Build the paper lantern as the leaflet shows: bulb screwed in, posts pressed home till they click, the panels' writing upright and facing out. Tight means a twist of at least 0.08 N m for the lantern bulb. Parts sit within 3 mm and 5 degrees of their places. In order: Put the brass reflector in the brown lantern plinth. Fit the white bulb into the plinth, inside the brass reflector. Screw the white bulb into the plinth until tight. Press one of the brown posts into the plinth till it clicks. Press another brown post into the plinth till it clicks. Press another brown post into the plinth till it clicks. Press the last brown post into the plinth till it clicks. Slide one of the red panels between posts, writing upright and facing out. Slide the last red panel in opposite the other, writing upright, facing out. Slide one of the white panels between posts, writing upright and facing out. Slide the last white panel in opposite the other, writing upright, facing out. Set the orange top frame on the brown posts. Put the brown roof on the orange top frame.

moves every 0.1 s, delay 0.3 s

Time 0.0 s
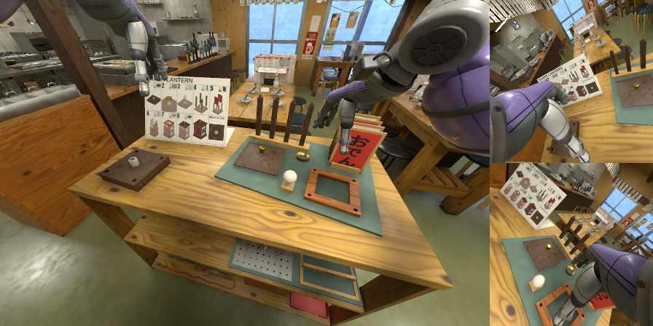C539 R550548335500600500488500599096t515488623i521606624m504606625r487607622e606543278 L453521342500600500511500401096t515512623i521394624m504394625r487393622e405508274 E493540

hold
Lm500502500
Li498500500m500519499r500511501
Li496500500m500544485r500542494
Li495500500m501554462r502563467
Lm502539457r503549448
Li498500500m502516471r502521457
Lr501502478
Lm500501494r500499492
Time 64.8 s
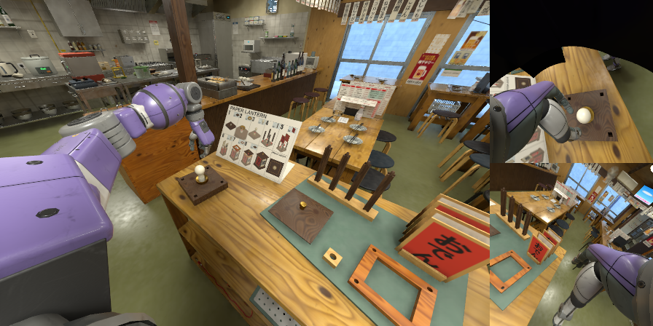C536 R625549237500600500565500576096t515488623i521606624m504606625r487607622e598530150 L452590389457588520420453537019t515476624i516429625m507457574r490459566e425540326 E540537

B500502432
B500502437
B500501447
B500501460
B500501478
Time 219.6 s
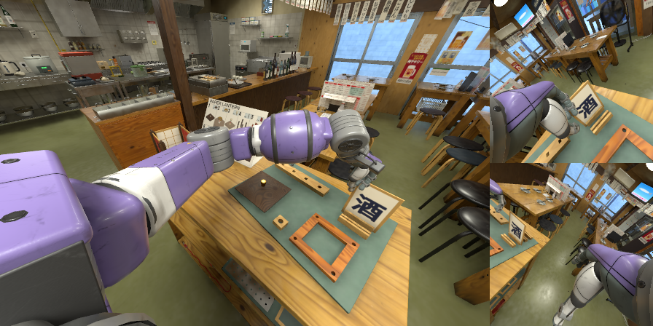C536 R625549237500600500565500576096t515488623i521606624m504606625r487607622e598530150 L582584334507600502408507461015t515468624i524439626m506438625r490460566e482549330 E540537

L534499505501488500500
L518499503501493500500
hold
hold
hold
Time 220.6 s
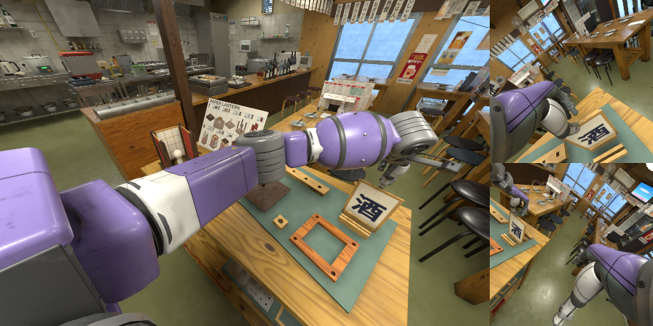C536 R625549237500600500565500576096t515488623i521606624m504606625r487607622e598530150 L604584337504600504422506438015t515468624i524438626m506438625r490460566e508545317 E540537

L500516500
L500510500
L500503500
hold
hold
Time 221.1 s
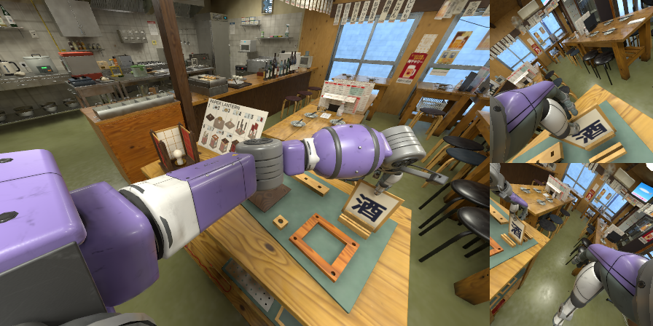C536 R625549237500600500565500576096t515488623i521606624m504606625r487607622e598530150 L605592337505600504422506438015t515468624i524438626m506438625r490460566e507549317 E540537

hold
L500500500
hold
L499500500
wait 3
Lt500495500i500506500m500505500
hold
L500499500t500495500i500507500m500505500
Lt500495500i500507500m500505500
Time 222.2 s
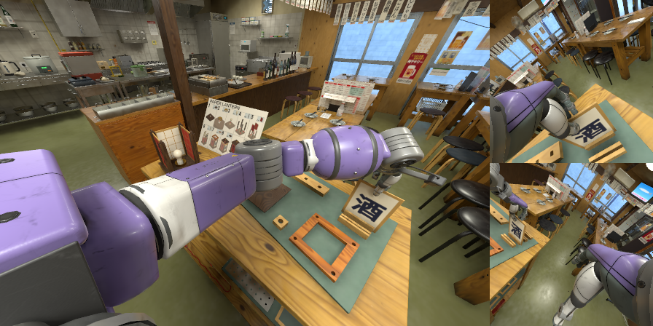C536 R625549237500600500565500576096t515488623i521606624m504606625r487607622e598530150 L604592338505600504422506438015t515468624i524438626m506438625r490460566e507550317 E540537

Lt500495500m500505500
Lt500500499i499503499m500505500
Lt501488496i497508497m500504498r500500499
Lt504468484i495517492m499512492r500500497
Lt508451469i493523488m498519487
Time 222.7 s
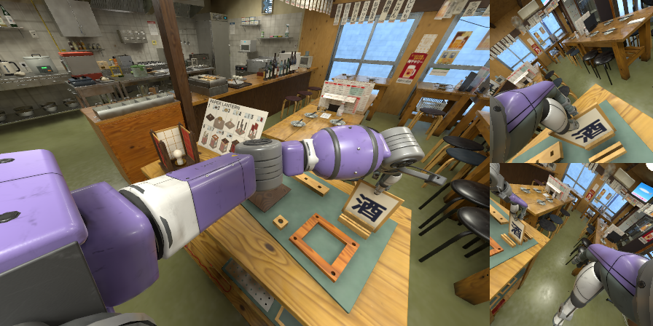C536 R625549237500600500565500576096t515488623i521606624m504606625r487607622e598530150 L604592338505600504422506438001t515463625i525447627m506446626r490460566e507550317 E540537

Lt509448463i494525485m498519486r500500497
Li493526485m497520487r500500497
Lt509450465m498521486
Lr500500497
hold
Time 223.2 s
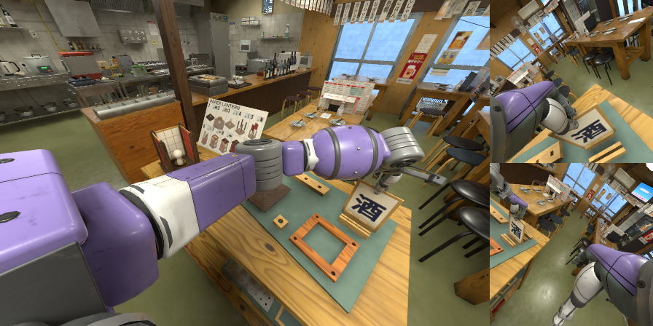C536 R625549237500600500565500576096t515488623i521606624m504606625r487607622e598530150 L604592338505600504422506438000t515461624i524449626m506449624r490460563e507550317 E540537

Lr500499497
L500494500
L500484500500500500500e500489503
L500475500r500499498
L499472500
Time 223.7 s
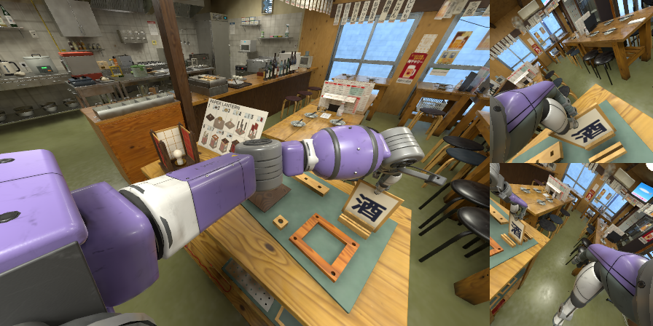C536 R625549237500600500565500576096t515488623i521606624m504606625r487607622e598530150 L604592338505600504422507438000t515461624i524449626m506448624r490459559e507550317 E540537

L494474502500498500500
L485478506500495500500
L474483510500492500500
L464483514500490500500
L457482517500489500500e467494520
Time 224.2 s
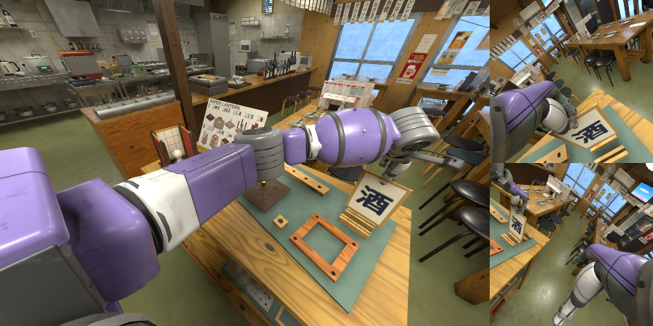C536 R625549237500600500565500576096t515488623i521606624m504606625r487607622e598530150 L604580338506600504423507437000t515461624i524449626m506448624r490458556e507544318 E540537

L452482519500488501500e464492519
L451483519500488501500e464493516
L451483519499487500500e464494514
L451485519499487500500
L451486519500487501500
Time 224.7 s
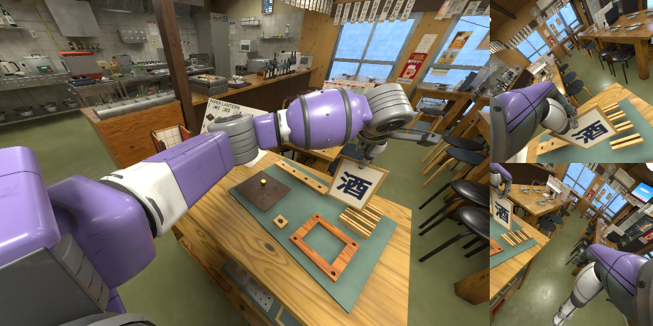C536 R625549237500600500565500576096t515488623i521606624m504606625r487607622e598530150 L582570346505600506437507423000t515461624i524449626m506448624r490458556e488541329 E540537

L452485519500487501500
L451485519500487501500
L451485519500488501500e465492504
L451486519499488500500e465491503
L451486519499487500500e466492501
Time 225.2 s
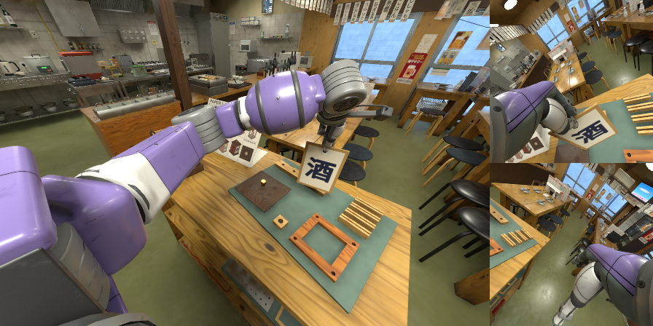C536 R625549237500600500565500576096t515488623i521606624m504606625r487607622e598530150 L557562357504600507457508410000t515461624i524449626m506448624r490458556e470539334 E540537

L451487519500487501500
L452485519500488501500
L450487519500487501500
L451487519500487500500
L452487519500488500500
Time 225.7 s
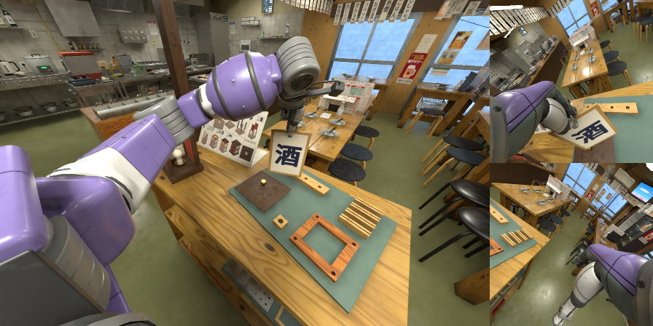C536 R625549237500600500565500576096t515488623i521606624m504606625r487607622e598530150 L531554367502600507478507403000t515461624i524449626m506448624r490458556e452535334 E540537

L451487520500487500500e471492493
L451487519500487501500
L451487519500487501500
L450487519500488500500
L450487519500488500500
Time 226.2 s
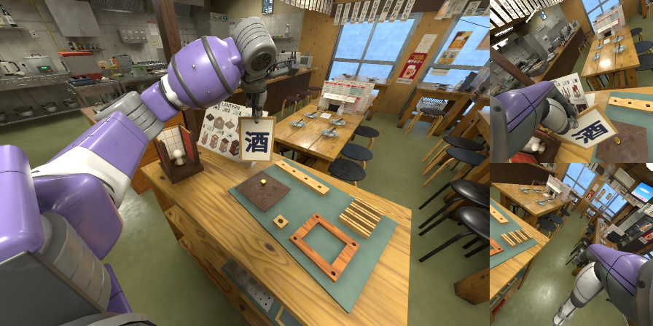C536 R625549237500600500565500576096t515488623i521606624m504606625r487607622e598530150 L507548376501600507499507400000t515461624i524449626m506448624r490458556e439533332 E540537

L450488519501487500500
L452488519501487501500
L451488520500487501500
L450488520500487500500
L450490519500488500500e489494494
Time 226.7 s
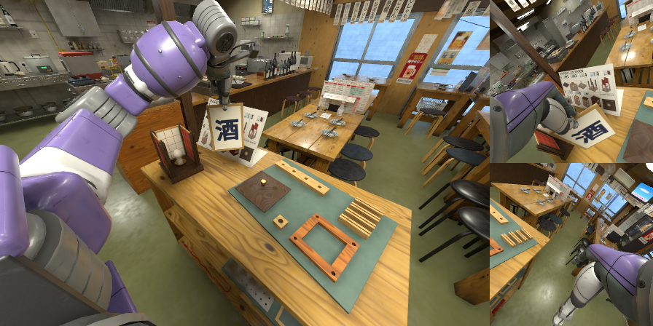C536 R625549237500600500565500576096t515488623i521606624m504606625r487607622e598530150 L481541386499600507521507403000t515461624i524449626m506448624r490458556e428530328 E540537

L451490519501488501500e490493494
L451490519501487501500
L451490519501487501500
L451491519500487500500
L456494517500489500500
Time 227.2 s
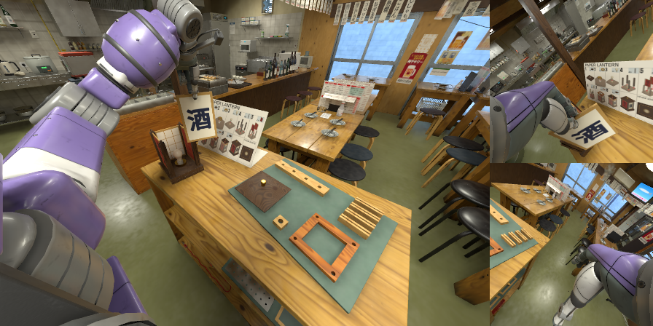C536 R625549237500600500565500576096t515488623i521606624m504606625r487607622e598530150 L455536397497600507543507410000t515461624i524449626m506448624r490458556e422528325 E540537

L462497515501491501500
L473502511501493501500
L485510506
L495511503
L499506501501499500500
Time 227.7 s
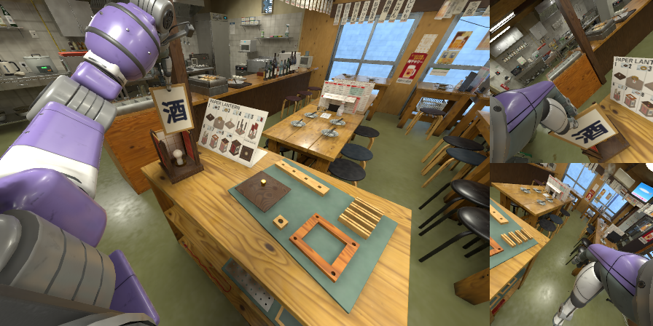C536 R625549237500600500565500576096t515488623i521606624m504606625r487607622e598530150 L429532406495600506562507422000t515461624i524449626m506448624r490458556e423525325 E540537

hold
hold
L500500500t510450464m498521486r500499500
hold
hold
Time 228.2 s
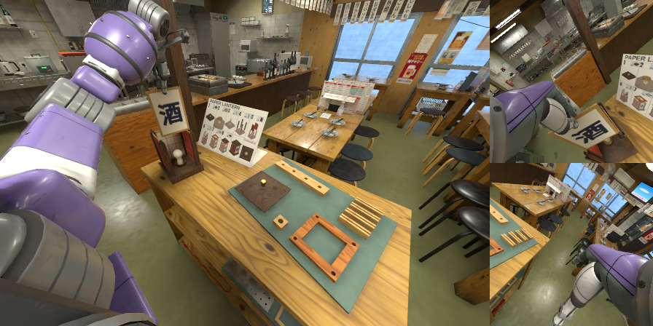C536 R625549237500600500565500576096t515488623i521606624m504606625r487607622e598530150 L427535408495600506564508424000t515461624i524449626m506448624r490458556e422527324 E540537

hold
L501503500499498500500
L501506500497497500500
L501509500
L500509500499498500500
L499506500
hold
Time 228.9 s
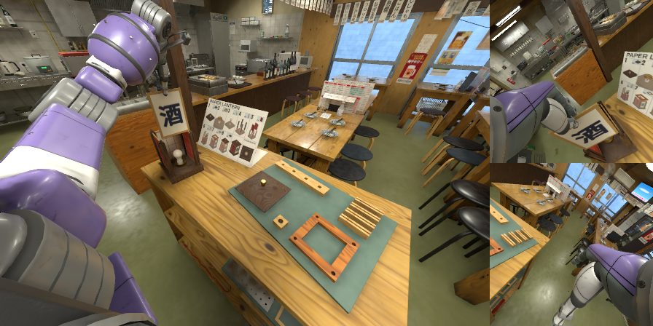C536 R625549237500600500565500576096t515488623i521606624m504606625r487607622e598530150 L427537408495600504566506425000t515461624i524449626m506448624r490457556e422527325 E540537

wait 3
L500500499
L500501499
L500503500
L500504500499501500500
L500504500
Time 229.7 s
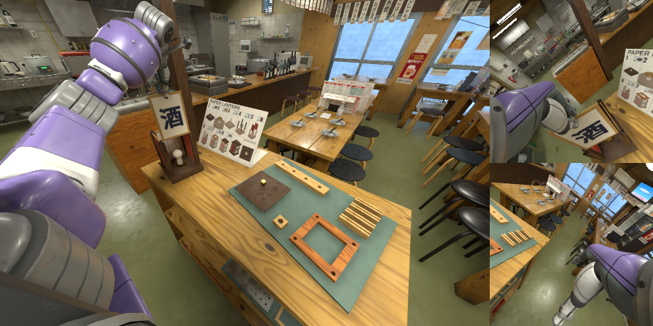C536 R625549237500600500565500576096t515488623i521606624m504606625r487607622e598530150 L427539407495600504567506426000t515461624i524449626m506448624r490457556e422528325 E540537

L500505500500500500500
L500505500
L500505500
L500504500
hold
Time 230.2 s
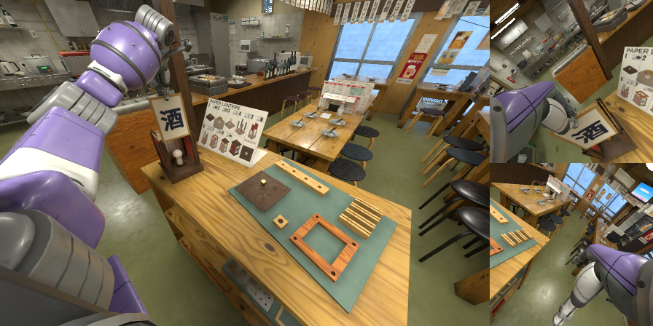C536 R625549237500600500565500576096t515488623i521606624m504606625r487607622e598530150 L427541407495600503567506426000t515461624i524449626m506448624r490457556e421528324 E540537

hold
hold
L500512500
L500526500
L500535500
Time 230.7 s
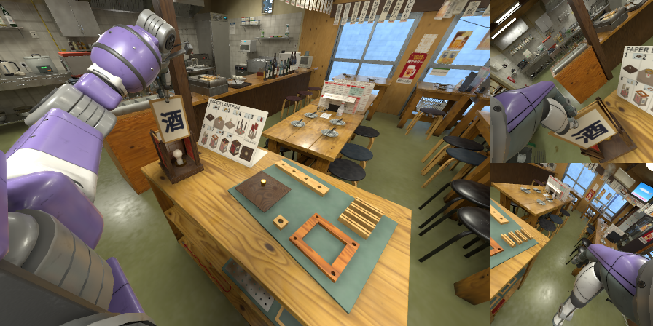C536 R625549237500600500565500576096t515488623i521606624m504606625r487607622e598530150 L427543407495600503567506426000t515461624i524449626m506448624r490457556e421529324 E540537

L500537500
L500538500
L500539500
L500539500
L500539500
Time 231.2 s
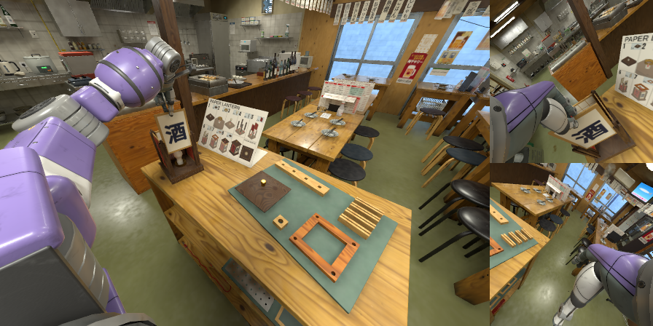C536 R625549237500600500565500576096t515488623i521606624m504606625r487607622e598530150 L427558407495600503567506426000t515461624i524449626m506448624r490457556e416532321 E540537

L500538500
L500535500
L500530500
L500522500
L500511499
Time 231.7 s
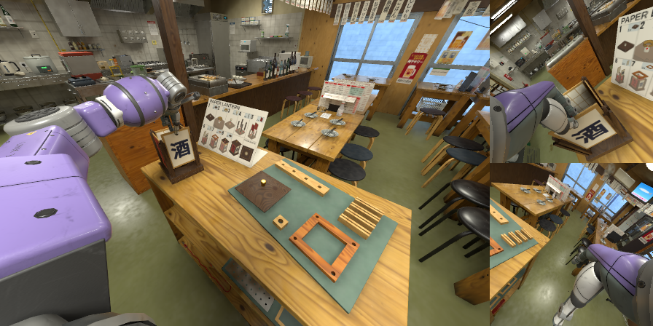C536 R625549237500600500565500576096t515488623i521606624m504606625r487607622e598530150 L427578407495600503567506426000t515461624i524449626m506448624r490457556e413536319 E540537

L500503499
L500500500
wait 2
Lt505471486i495514493m499511494
Lt501500500i500501500m500501500
Lt500501500i502500500m500499500
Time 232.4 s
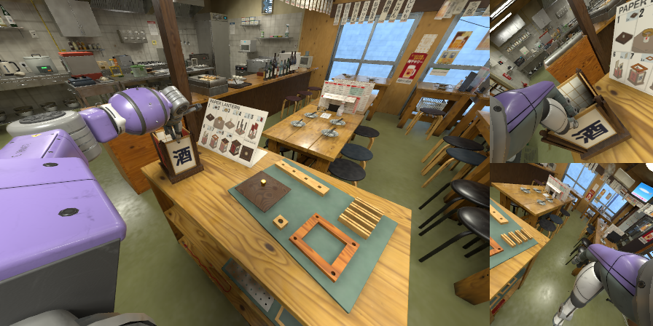C536 R625549237500600500565500576096t515488623i521606624m504606625r487607622e598530150 L427586407495600503567506426000t515461624i524449626m506448624r490457556e413537319 E540537

Lt500501500i503499500m500499500
Lt500501499i501496500m500499499
Lt500501500i500497500m500498500
Lt500507500i501486500m500492500r500502504
Li501486498r500501505
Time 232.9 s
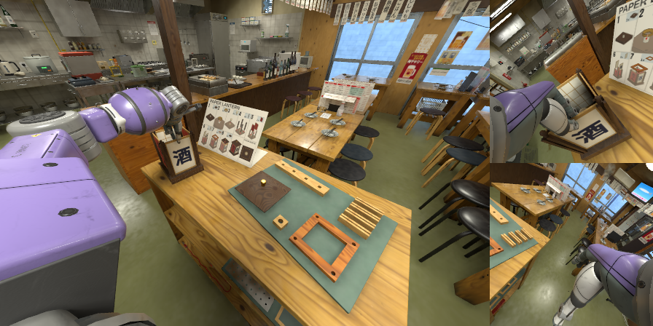C536 R625549237500600500565500576096t515488623i521606624m504606625r487607622e598530150 L427586407495600503567506426002t515464624i523448626m507446625r490457556e413537319 E540537

Lt501504500i501487499r500501505
Lt501500500i500498499r500501505
Li499503500r500501505
Lt500499500r500501504
hold
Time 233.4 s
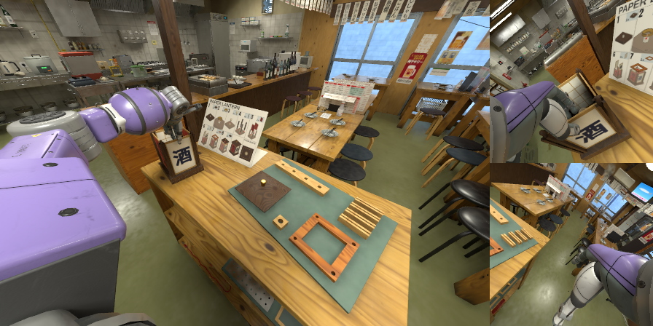C536 R625549237500600500565500576096t515488623i521606624m504606625r487607622e598530150 L427586407495600503567506426019t515470624i524433626m507438625r490458561e413537319 E540537

Li500501500
hold
L500494500t500506500i500494500m500493501
L500484500t500512500i500488500m500488501
L503478498500502500500t500512500i500488500m500489500
L508480493500505500500t500507500i500493500
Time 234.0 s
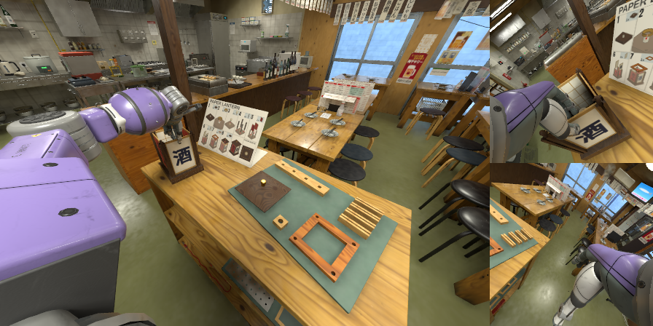C536 R625549237500600500565500576096t515488623i521606624m504606625r487607622e598530150 L427585407495600503567506426019t515470624i524436625m507436625r490460566e413537319 E540537

L516488486500508500500m500497500
L526496479499510499500
L534503473499512499500
L538509470499514500500
L540514469499515500500
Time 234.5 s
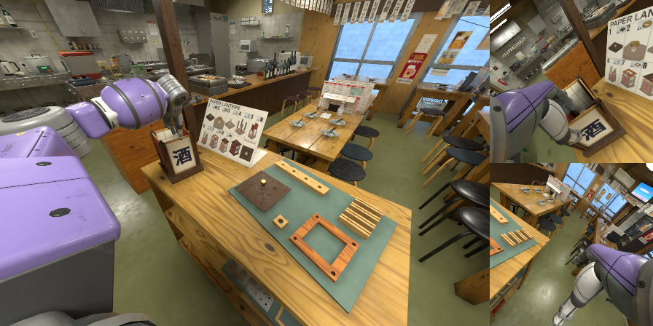C536 R625549237500600500565500576096t515488623i521606624m504606625r487607622e598530150 L434577402496600504558505419042t515481624i524425625m507425625r490460566e409534316 E540537

L541516468499515499500
L541517468499515499500
L541518468499515499500
L539519469499515499500
L540519468499515499500
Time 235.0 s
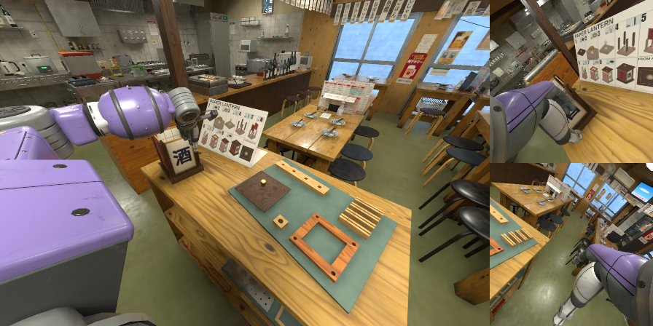C536 R625549237500600500565500576096t515488623i521606624m504606625r487607622e598530150 L453583387497600504538505408042t515482624i524425625m507424625r490460566e406533313 E540537

L540519469499515499500
L540519469499515500500
L539518470499515500500e511508510
L540519469499515500500e515508512
L540518469499515499500
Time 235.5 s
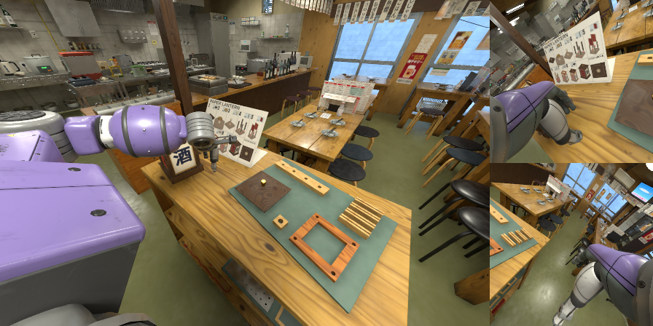C536 R625549237500600500565500576096t515488623i521606624m504606625r487607622e598530150 L474593370499600504511504401042t515482624i524425625m507424625r490460566e407535314 E540537

L540519468499515499500
L540518468499515500500
L541518468499515500500
L541518468499515500500
L540517468500515500500
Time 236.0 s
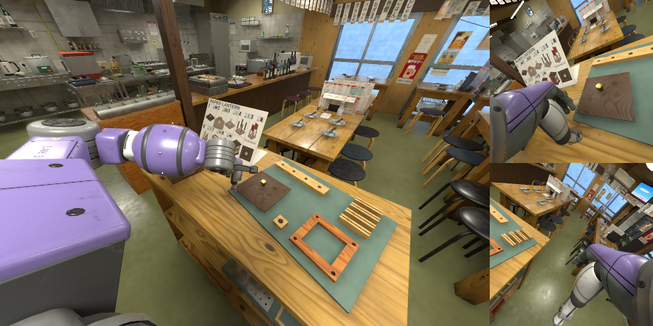C536 R625549237500600500565500576096t515488623i521606624m504606625r487607622e598530150 L497603352500600502482502402042t515482624i524425625m507424625r490460566e417542321 E540537

L540516468500515500500
L541516468499515500500e532518510
L540515469499515500500e534516508
L541513469499515499500e535517506
L542513467499515499500e537519504
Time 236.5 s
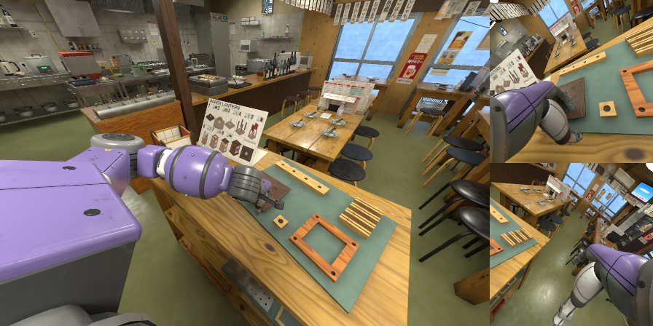C536 R625549237500600500565500576096t515488623i521606624m504606625r487607622e598530150 L518613335500600501455501411042t515482624i524425625m507424625r490460566e433553327 E540537

L542512466499515500500e539518502
L542509467500515500500e540515500
L541508468500515500500e540513498
L536506471500513500500e535510497
L529503477499511500500e528506497
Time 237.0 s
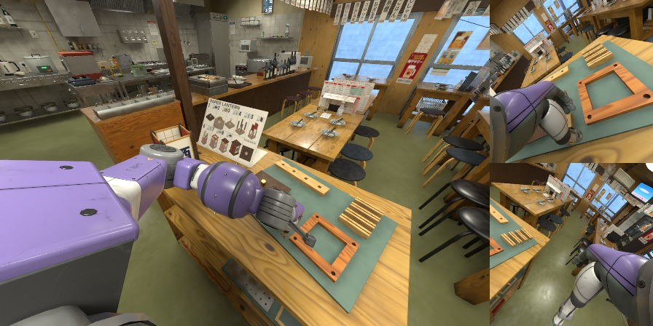C536 R625549237500600500565500576096t515488623i521606624m504606625r487607622e598530150 L539619318500600500433500426042t515482624i524425625m507424625r490460566e453562329 E540537

L519501485499507500500
hold
L502499499
hold
hold
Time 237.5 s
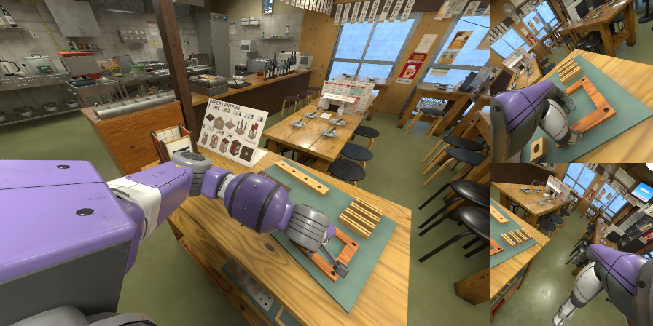C536 R625549237500600500565500576096t515488623i521606624m504606625r487607622e598530150 L552621307499600500422499438042t515482624i524425625m507424625r490460566e465565327 E540537

hold
L500508500
L500516500501500499500
L500521500
L499521501
L500517501
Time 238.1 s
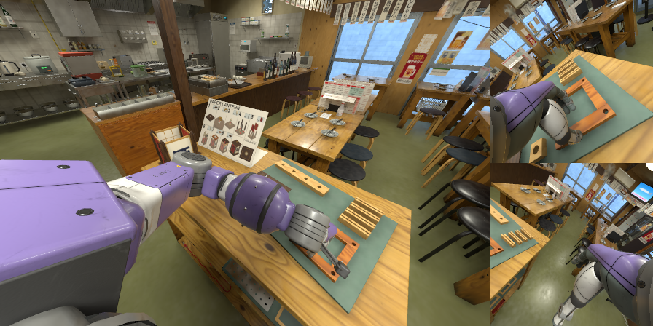C536 R625549237500600500565500576096t515488623i521606624m504606625r487607622e598530150 L553622307500600500422500438042t515482624i524425625m507424625r490460566e466567327 E540537

L500514500
L500508500
hold
hold
hold
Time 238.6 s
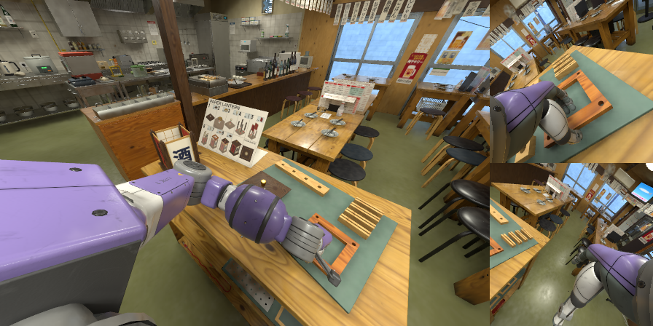C536 R625549237500600500565500576096t515488623i521606624m504606625r487607622e598530150 L553631308501600500422501438042t515482624i524425625m507424625r490460566e465571325 E540537

hold
Lt500494500i500505500m500505500
hold
Li500505500m500505500
Lt500495500i500505500m500505500
Lt500495500i500505500m500505500
Lt500495500i500505500m500506500
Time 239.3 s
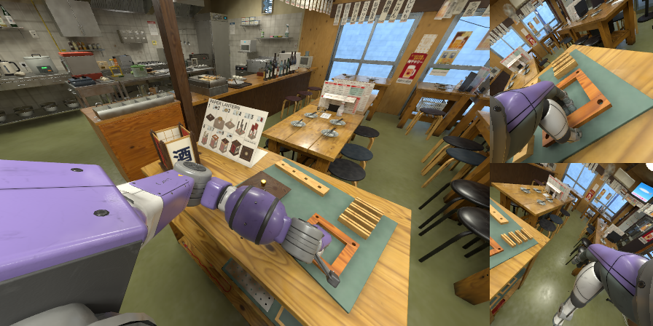C536 R625549237500600500565500576096t515488623i521606624m504606625r487607622e598530150 L552632308500600500422501438034t515478625i524429625m507429625r490460566e465571325 E540537

Lt500494500i500505500m500506500
Lt500498500i500501500m500501500
Lt501486496i499505498m499505497r500500499
Lt502474491i499510496m499510494r500500497
L500501500t503467487i498514495m499515493
Lt503469488i498515495r500500497
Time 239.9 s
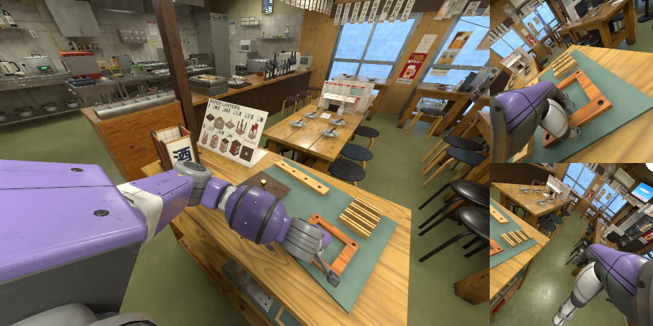C536 R625549237500600500565500576096t515488623i521606624m504606625r487607622e598530150 L552631308500600500422501438025t515475625i524435625m506435626r490460566e465571325 E540537

Lr500500497
hold
Lr500500497
hold
Lr500499497
L500494500
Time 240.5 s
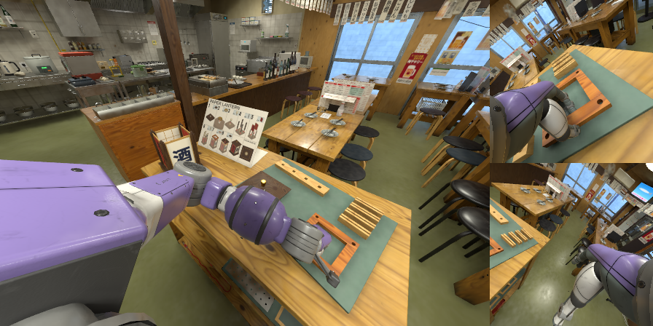C536 R625549237500600500565500576096t515488623i521606624m504606625r487607622e598530150 L552632308500600500422501438022t515472624i524435625m506435625r490460561e465571325 E540537

L500484500e501490505
L499477501500499500500i498516495r500499499
L496476504500498500500
L488478509500495500500
L479477517500491500500r500499499
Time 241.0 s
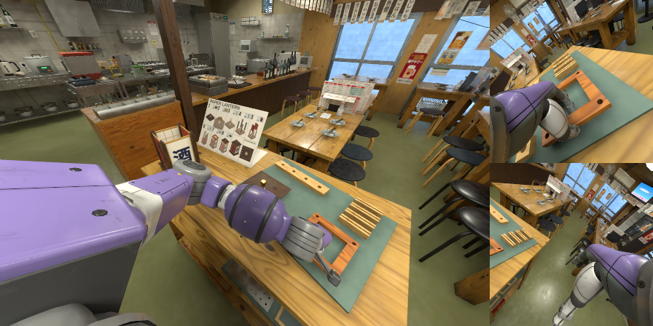C536 R625549237500600500565500576096t515488623i521606624m504606625r487607622e598530150 L552629308501600500422501438022t515472624i524435625m506435625r490459557e465569325 E540537

L471477523500488500500
L465475528500487500500e467481507
L461476530501486500500e464478505
L460476531501485500500
L460476531500485500500
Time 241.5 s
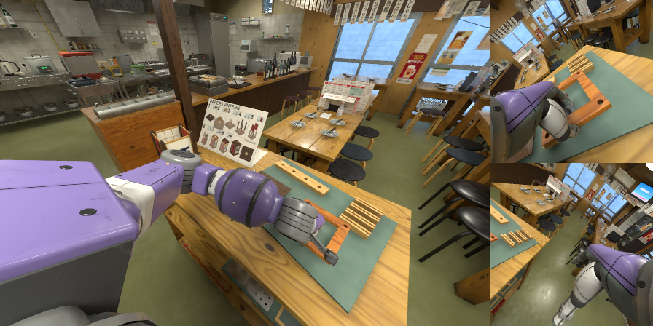C536 R625549237500600500565500576096t515488623i521606624m504606625r487607622e598530150 L544617314501600500430501429022t515472624i524435625m506435625r490457556e458563328 E540537

L461478531500486500500
L461478531501486500500
L461479531501485500500
L461479531500485500500
L461480531500486500500
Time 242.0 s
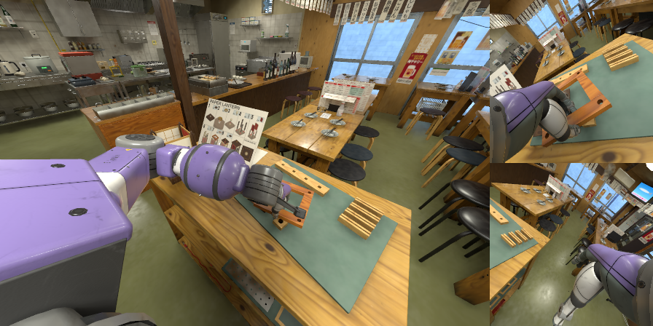C536 R625549237500600500565500576096t515488623i521606624m504606625r487607622e598530150 L524604330501600501451501413022t515472624i524435625m506435625r490457556e438553329 E540537

L459479532501485500500
L460480532501485501500
L459480533500485501500
L460481532500486500500
L459481532501486500500
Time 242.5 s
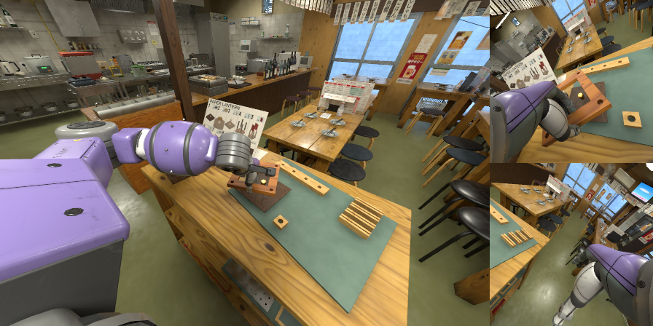C536 R625549237500600500565500576096t515488623i521606624m504606625r487607622e598530150 L501592349501600502478502402022t515472624i524435625m506435625r490457556e418541322 E540537

L459481532501485500500
L459482532501485500500
L459482532501485501500
L458483533501485501500
L460484532501486500500
